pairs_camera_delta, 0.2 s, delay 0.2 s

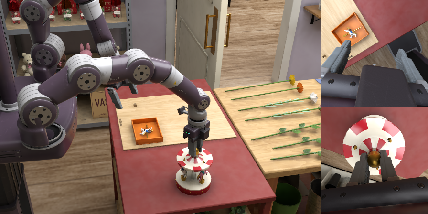R 129 161 1468, 0 84 55, 68 -40 61, 25. L -133 -35 1551, 28 81 52, -53 58 -62, 94. Base. Camera 1093, 1 -84 -54

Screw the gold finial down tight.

R: position x=+0 y=+3 z=+1 rotation rx=-0.2 ry=+27.7 rz=+17.9 grip=-25 | L: position x=+0 y=+0 z=+0
